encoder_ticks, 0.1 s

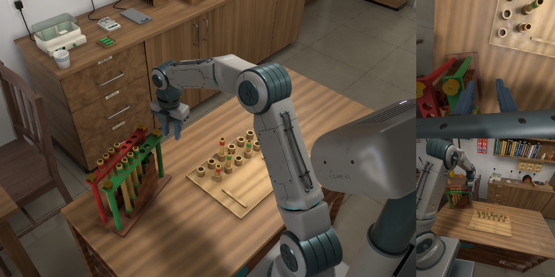R joints 22 34 19 85 -12 63 -105, 618 -91 251, 0 0 -100, -97 -25 0, 32. Torso joints 596. Base. Camera -96 516 1119, 49 -53 -69, -74 -68 0
2301,2436,2267,3016,1913,2763,853,32,596,0,0,2048

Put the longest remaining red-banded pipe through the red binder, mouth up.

2354,2446,2259,3035,1910,2733,799,32,596,0,0,2048
